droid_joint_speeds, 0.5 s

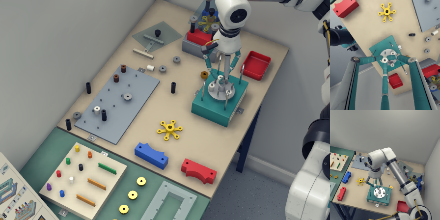R joints 109 66 -84 113 -78 104 -76, 434 -265 156, 0 0 -100, 57 -82 0, 12, tips 0 -13 199, 10 6 198, -10 6 199. Torso joints 277. Base. Camera 48 793 1439, 29 -53 -80, -85 -52 4

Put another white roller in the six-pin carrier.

[-0.06, 0.02, -0.01, 0.03, -0.04, -0.05, 0.02, 1.00, 0.000, 0.000, 0.000, 0.002, -0.003, 0.000, 0.000, 0.000, 0.000, 0.000, 0.000, 0.000, 0.000]
